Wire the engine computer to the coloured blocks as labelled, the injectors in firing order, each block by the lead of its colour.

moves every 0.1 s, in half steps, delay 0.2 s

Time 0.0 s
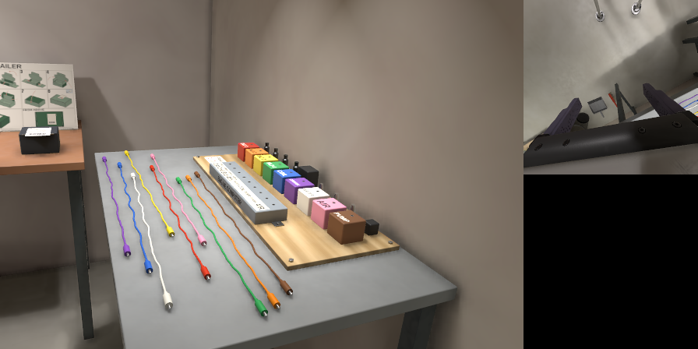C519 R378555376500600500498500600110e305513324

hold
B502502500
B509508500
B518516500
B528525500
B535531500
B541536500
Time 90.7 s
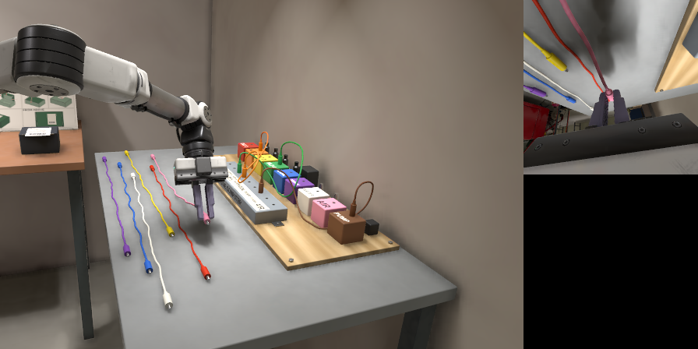C519 R476589448516582445596499527011e421511409

R508444507522532504500
R508444507523532501500
R508444507522532500500
R509444509522532500500
R509444509524530499500
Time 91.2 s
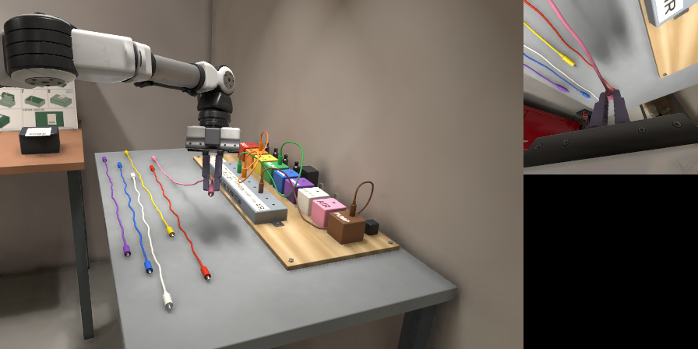C519 R479573450499592462600499496011e419508407

R510444511525530496500
R510444511525530496500
R511444512524530494500
R511446512526530493500
R512446514527530491500
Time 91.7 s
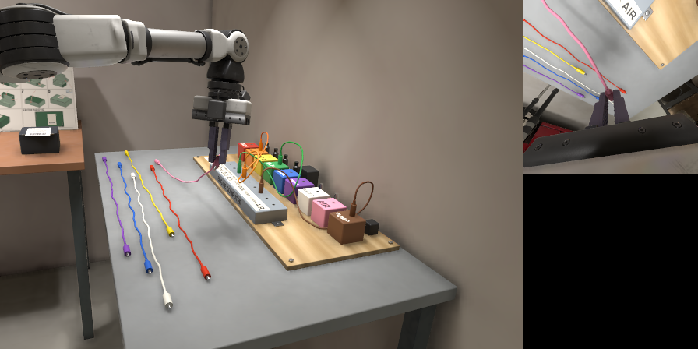C519 R481560452495598482596499471011e416506404

R515446515526528489500
R515446519525528487500
R516450523525528487500
R518454527524526485500
R523458531523526484500
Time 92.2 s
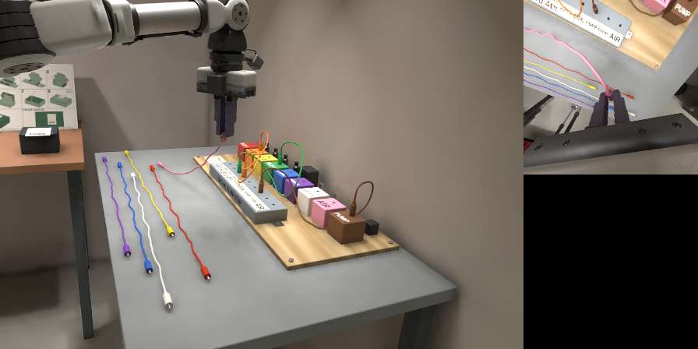C519 R485546457504600505585500448011e412504400

R529470539524526481500
R534484543524526481500
R539502541523524479500
R542516537523524479500
R542528530522524477500e499534480
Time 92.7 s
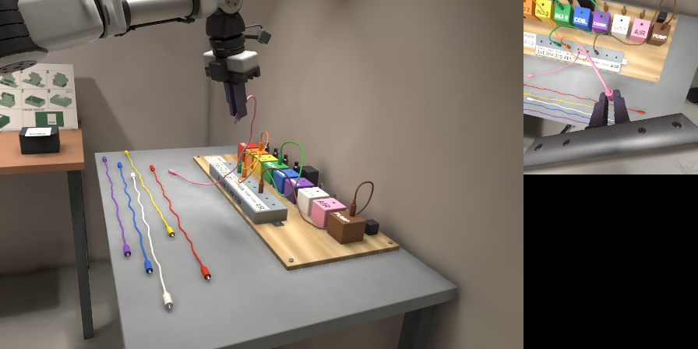C519 R492540466523595522571499430011e411504398

R542534525521524476500e499534480
R541538522518524475500e496534479
R539540518517524473500e494528480
R535544516517522473500
R531548513517522471500
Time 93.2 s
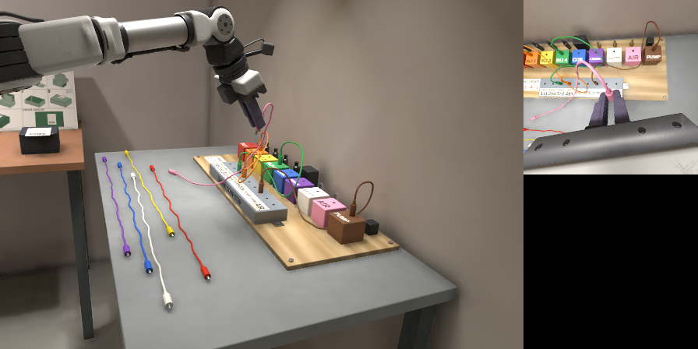C519 R503548473548582530554499416011e410512393

R530560514517520471500
R529572512515518472500
R526590511509512482500
R521602510504506491500
R515604508
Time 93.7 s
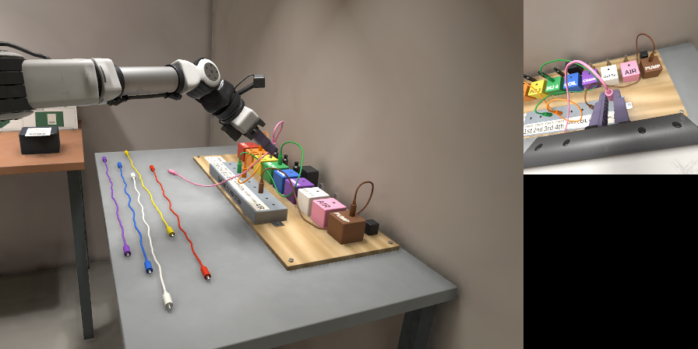C519 R511568477570565530540500408011e411523390

R509598504
R504578500
R502556499e505528502
R500526500e501514502
R500508500e500502500
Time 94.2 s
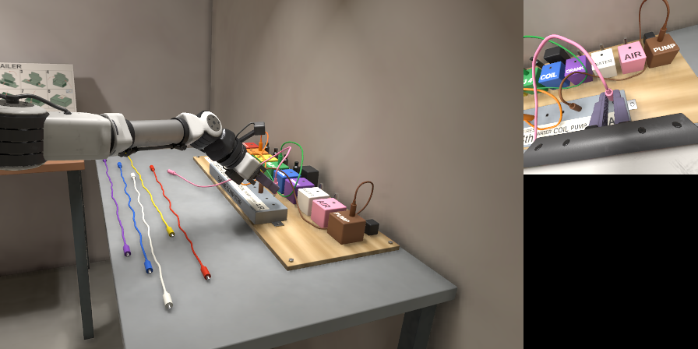C519 R513587477571564530539500408011e413538392

hold
hold
R500500500
hold
hold
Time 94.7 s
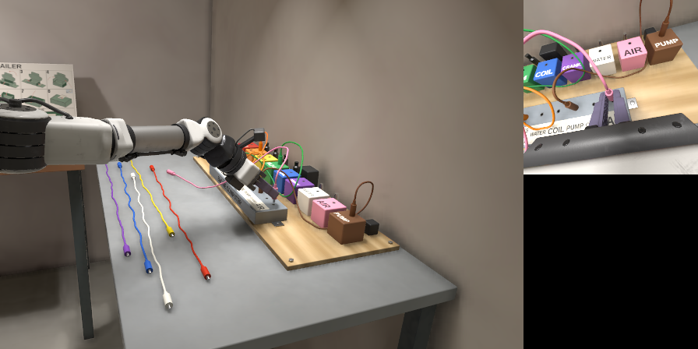C519 R513589477571564530539500408011e413538392

R498504501
R498506501
R498510501
R500510500
R500514500
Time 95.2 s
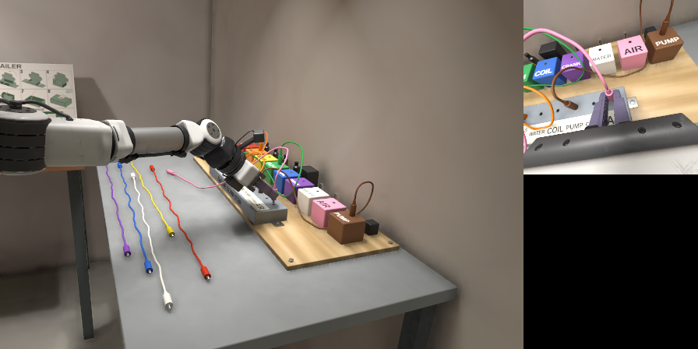C519 R513590477571564530539500408011e413539392

R500516500
R500522500
R500528500
R500534500
R500542500
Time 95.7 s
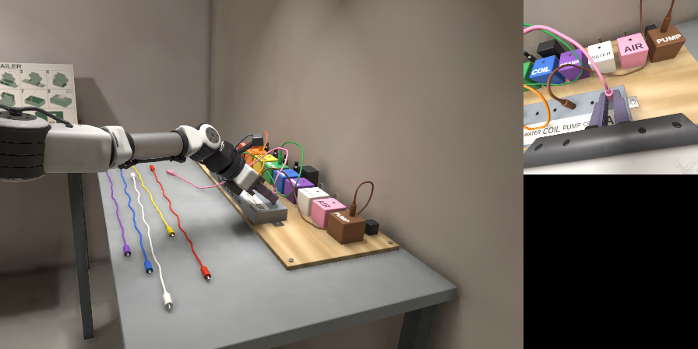C519 R513592477572562531540499408011e413542392

R500542500
hold
hold
R500522500
R500512500
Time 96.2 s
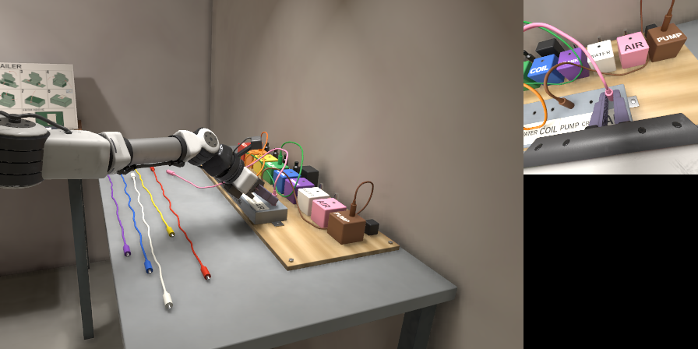C519 R513593477573562531540499408011e413544392

R500504500
R500496500497502504510
hold
hold
R498496501501500502500
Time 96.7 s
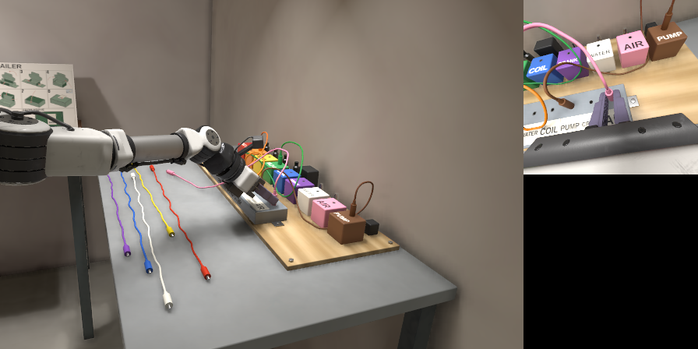C519 R513593477571564529539499408011e413542392

R498498501
R500500500e499492498
R499498498e499490498
R485486492
R469468487
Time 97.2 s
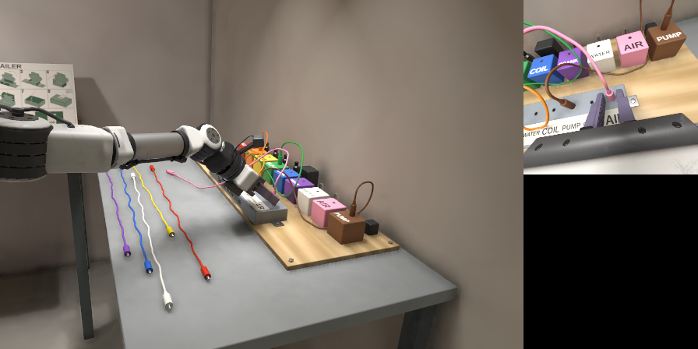C519 R513592477571564530539500408021e413541392

R453444479
R445426477
R443416473497502506500e464426469
R448410478494506514500e471406483
R452416491491510522500
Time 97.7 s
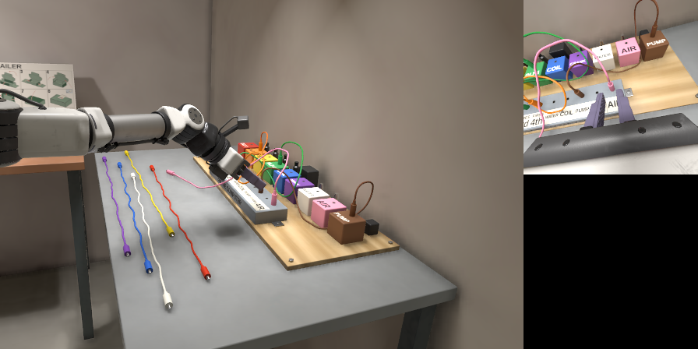C519 R501577472570565529538500408021e405531384

R454430506489512531500
R453448527489514535500
R450462539489516535500
R450474551491518534500
R450482555491518534500e545474565
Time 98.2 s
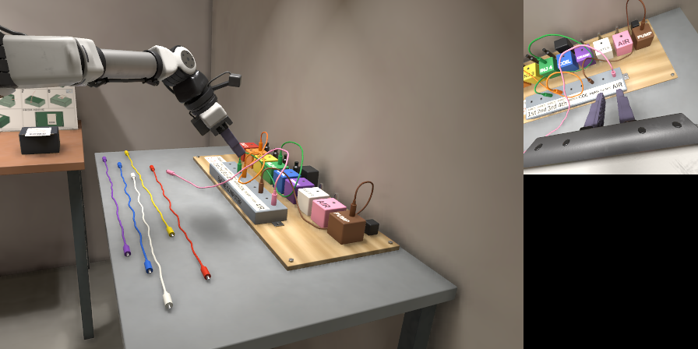C519 R489561475554583516528500404021e407510391

R452488559493518535500e552500565
R453494561493518535500e548502567
R454498562495518534500
R452498563495518534500
R454500564497520533500
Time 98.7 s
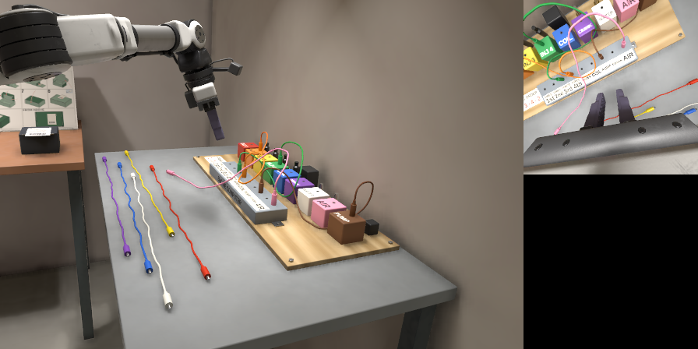C519 R477558491528596504512501401021e419506408

R454502564499520532500
R455506566500522531500
R454506567501522533500
R454506567503522532500
R454508569503522532500
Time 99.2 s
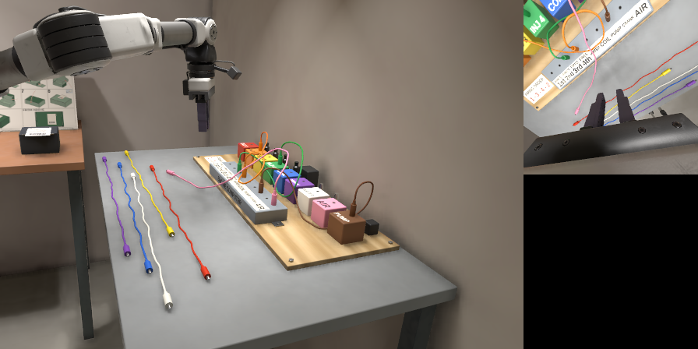C519 R463559509497600501491501400021e427507426

R454512569504524529500
R454514569506524529500
R455516566508526528500
R455520566510526528500
R456526568511526526500
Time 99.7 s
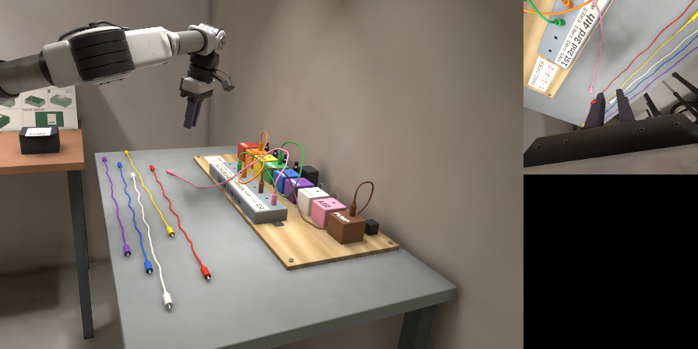C519 R453562525474596508472500404021e431513438

R458530567511526526500
R458536562511528526500
R461542559513530525500
R465552554514530522500
R469562550515528519500e504570487
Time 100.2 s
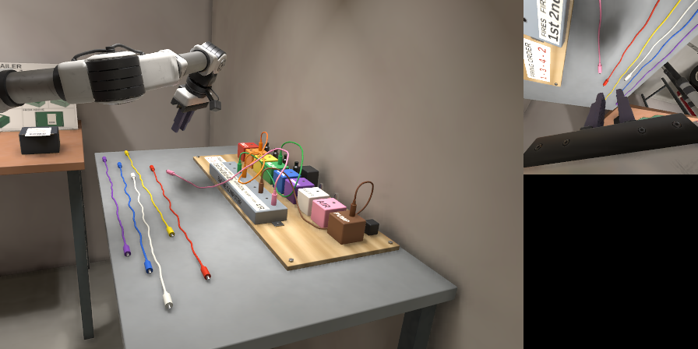C519 R442570542457586526449500414021e434524443

R474576541513526516500e503574485
R478586532511520512500e499566485
R488576520508512507500e498550492
R494558510504506503500e498534496
R499530503e499514498
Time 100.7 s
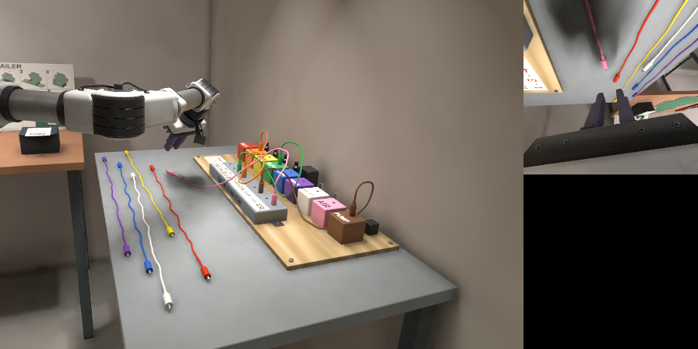C519 R436590552453577544433501426021e435540441

Re499506498
R502500499
hold
hold
hold
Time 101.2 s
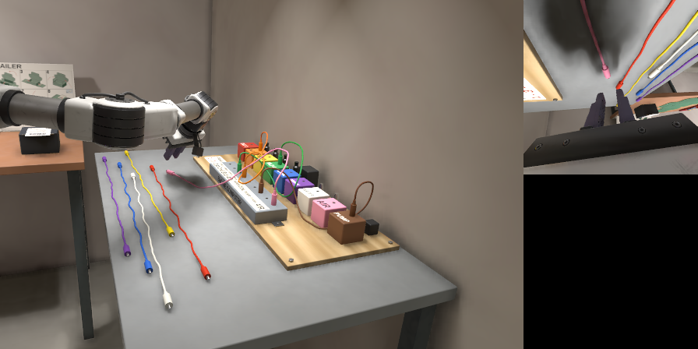C519 R436593552453577544432501426021e434542441

R500516500
R498532501500502500500
R498544501
R498542501500504500500
R501534502
R500528500
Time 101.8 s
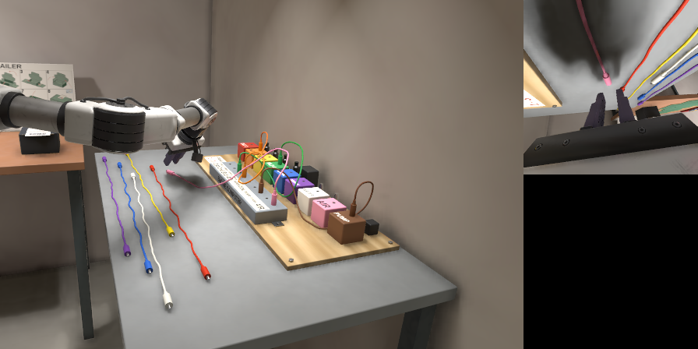C519 R436600552454577544432501427021e434546441

R500522500
R500516500
hold
R500502500
R500500500500500500479
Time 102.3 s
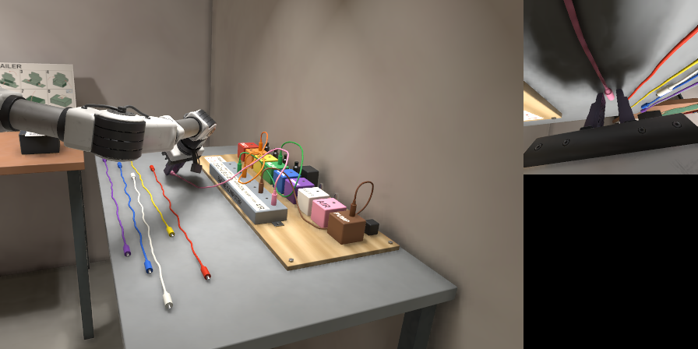C519 R436606552454577545431501428021e434548441

hold
hold
hold
hold
hold
hold
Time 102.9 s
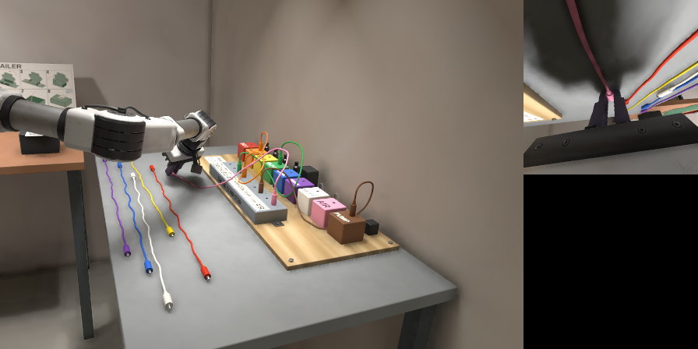C519 R436606552454577545431501428012e434548441

hold
R499478494
R499454485
R500426469496498497500
R500412453495496494500
R501406441490492489500
R500406435485490485500
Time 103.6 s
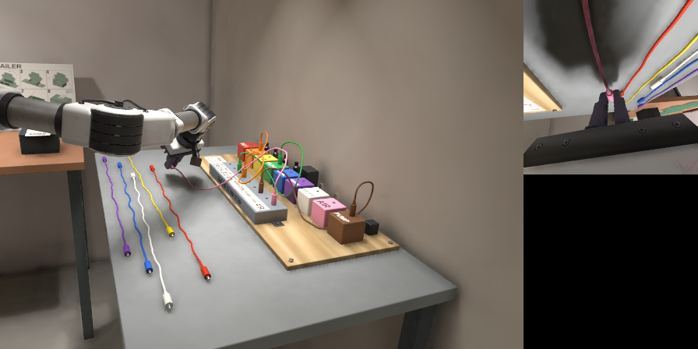C519 R436595548455578543431501427012e434540435

R500408430483486480500e487416466
R500410426481484476500e483414471
R504416421480484474500e478416471
R511422418480484474500
R519430411480482474500
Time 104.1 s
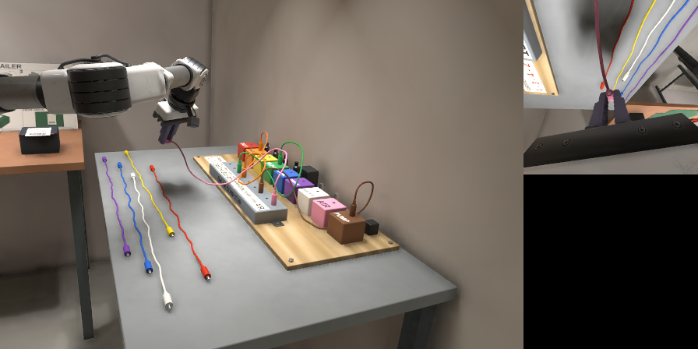C519 R436569528468591526440502420012e430518426

R527438405483482475500
R533448402484482474500
R538458399484482474500e467478445
R541466397484482474500e473502444
R546474397486482473500e467500441
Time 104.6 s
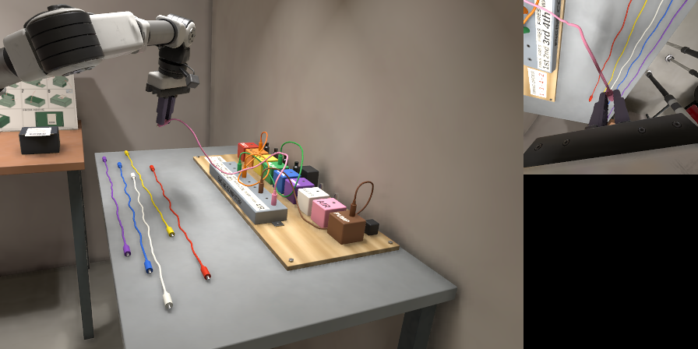C519 R442554504487599508454501411012e421504414

R548478396488482472500e459492438
R550482397488482472500
R553488398491480473500
R556494399492480475500
R562494402493480474500
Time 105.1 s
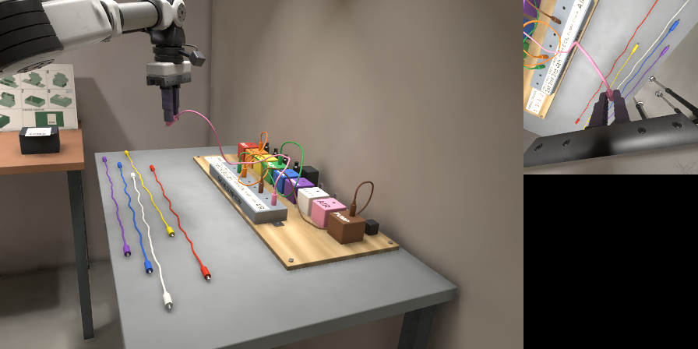C519 R453548479508600498467501405012e410504398

R567494407493480474500
R575494414495480473500
R583494421495480473500
R595494435497480472500
R604494453498480474500
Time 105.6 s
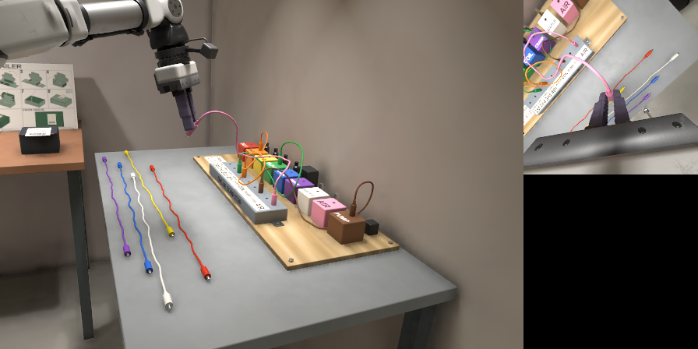C519 R470547455531595496485501401012e400508385

R611496479500478473500
R612498503500478473500
R611500528501478475500
R607500546501478477500
R605500556503478476500
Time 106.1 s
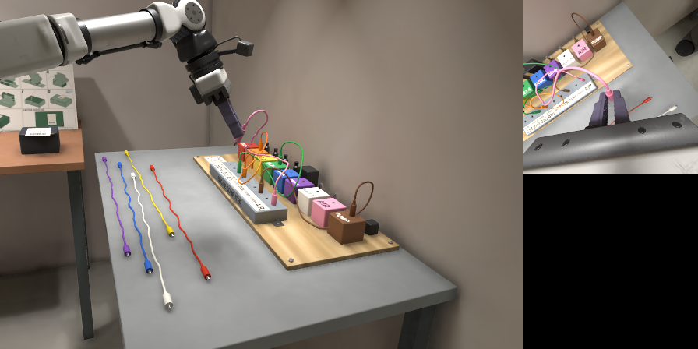C519 R497546447551586502504500400012e404515386

R605502558505476475500
R604504561506476477500
R603510559507476478500
R602518558507478478500
R600528554508480480500
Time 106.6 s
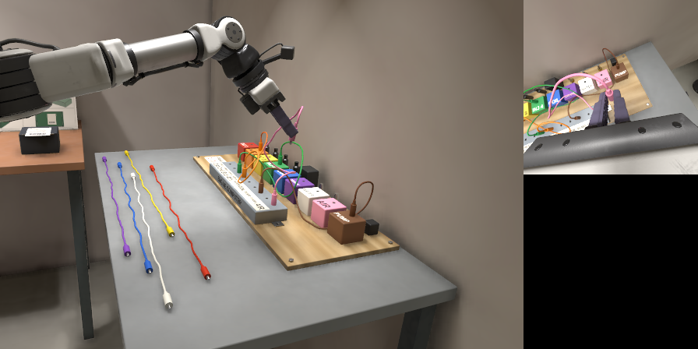C519 R524546460565574516525499403012e417523398

R587552545506484486500
R568578535504488491500
R540602524
R518610513504498498500
R505610509
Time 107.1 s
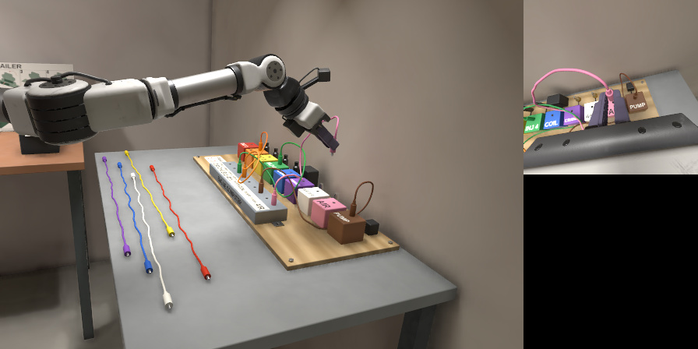C519 R546559470571565529539499408012e426536411

R504600507
R507568517500500500500
R511534521
R509510518
hold
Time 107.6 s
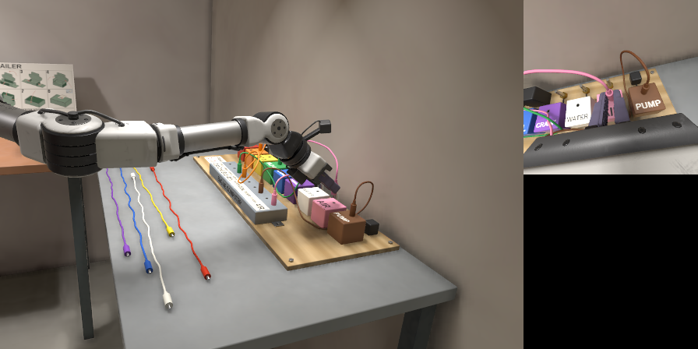C519 R548583474571564530539500408012e427546414

hold
hold
hold
hold
R498504501
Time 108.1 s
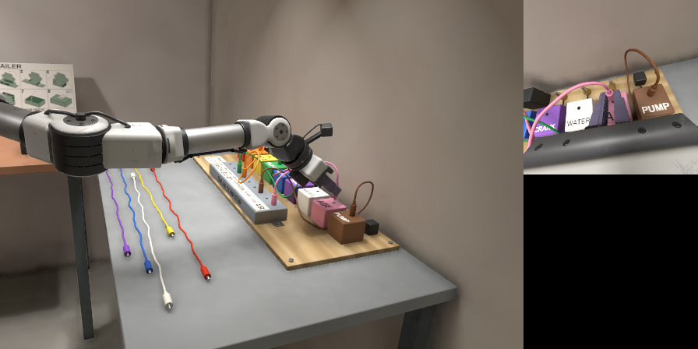C519 R549583475571564530539500408012e427546415

R497508499
R497510499
R498510501
R499512503
R500516500
R500520500
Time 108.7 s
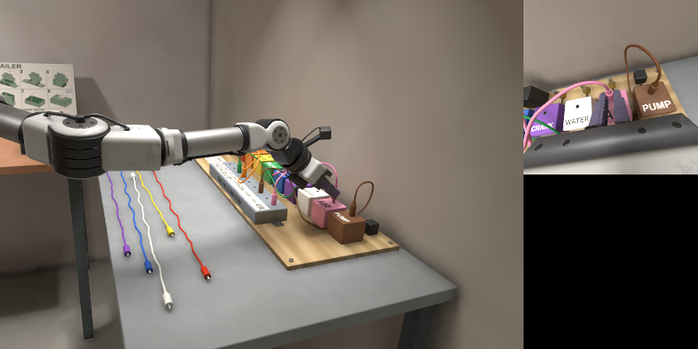C519 R548585475571564530539500408012e427547415

R500528500
R498532501
R498534501
R498532501
hold
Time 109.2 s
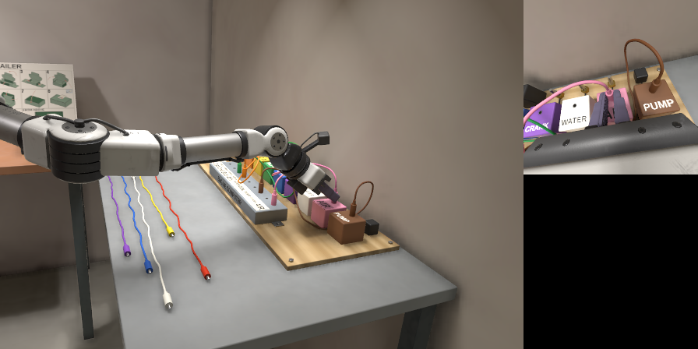C519 R549588475572562530539499408012e427549415

hold
R500522500
R500512500
R500502500
R498496501497500504510
R498494501499500503500
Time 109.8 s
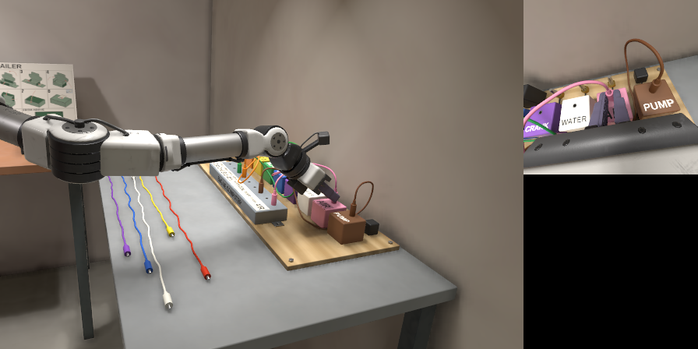C519 R549588475572563530539499408012e427549415

hold
hold
R497496499
R485486492
R469468484
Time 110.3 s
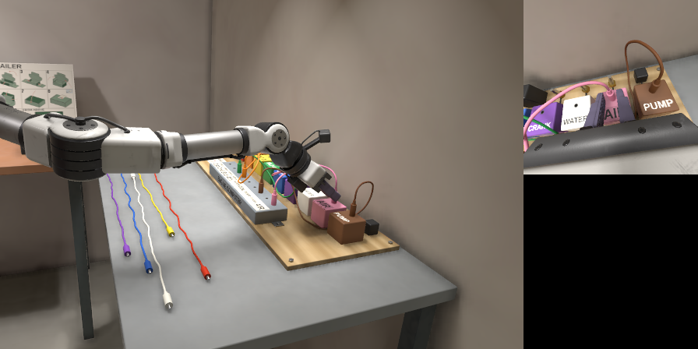C519 R548587475571564530539500408022e427548415

R452442477
R442424476
R442410476498502505500
R444406479497506511500
R440414497494510519500
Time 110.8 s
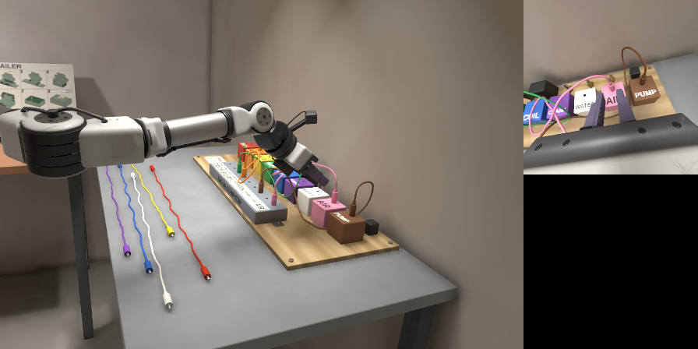C519 R535569469570565528538500407022e421541402

R430430518491516527500
R425452537490518532500
R423470547490520532500
R422484554491522534500
R423490556492524536500
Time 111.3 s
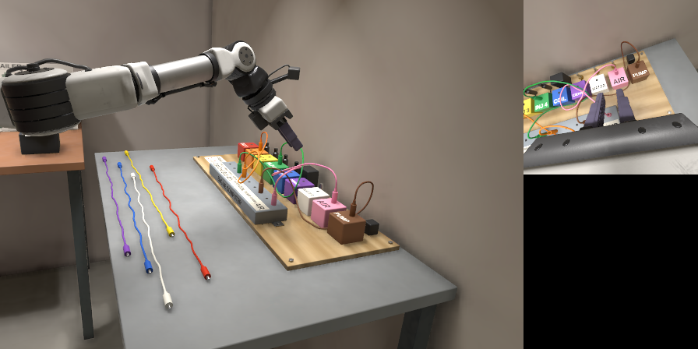C519 R519555474558580516526500403022e421524404

R425494559493522535500
R425498559495522534500
R425500559497524533500
R426500561499526532500
R427502563500526531500
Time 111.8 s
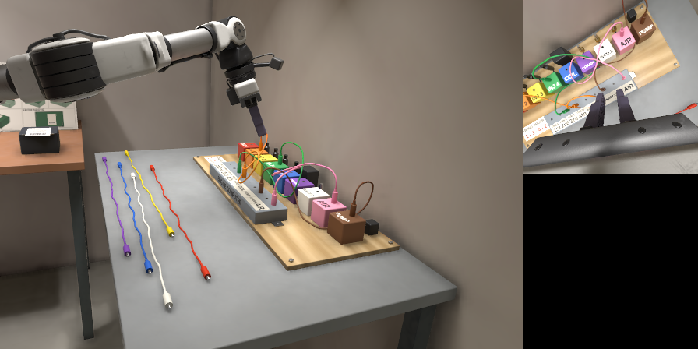C519 R500554489533594502505500400022e426515418

R426504561500526531500
R426506561502526530500
R427508563504526529500
R427508563507526530500
R427508563508528529500
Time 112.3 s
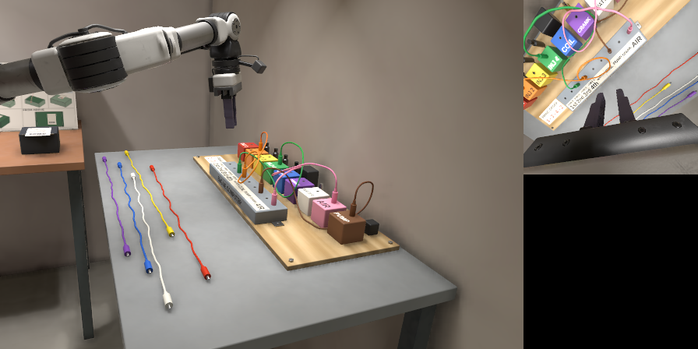C519 R481555505507600499481500402022e430514431

R428510562509528527500e512524532
R429512564509528527500e510530524
R429512564511530526500
R428514562513530525500
R428516562512530523500
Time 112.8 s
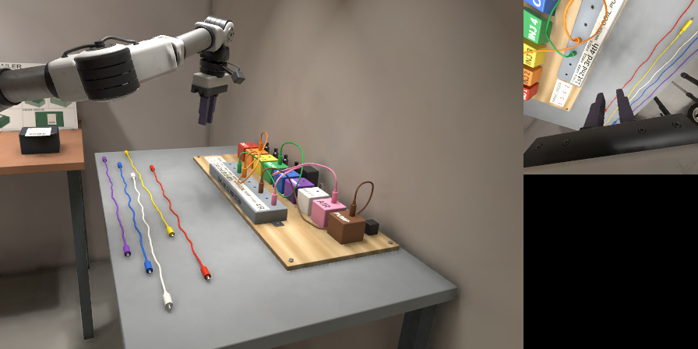C519 R462558522484598509457501410022e433520438

R430518561514530522500
R431520563515532519500
R432524560516532519500
R432526560516532519500
R435530556516534519500
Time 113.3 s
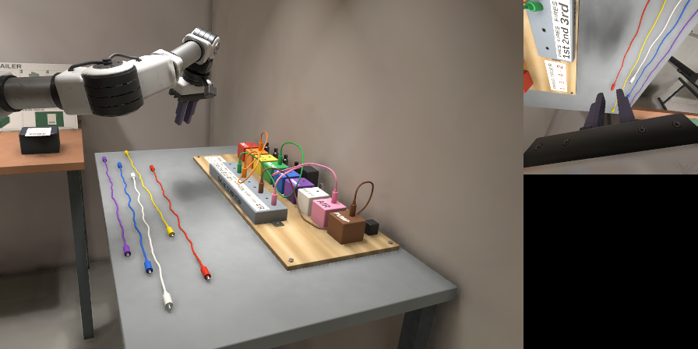C519 R444563538471592527434501425022e434528438

R436536555517534516500
R438542555518534513500
R440552554517534511500e497552486
R444562549516532510500e496556488
R452576543515526508500
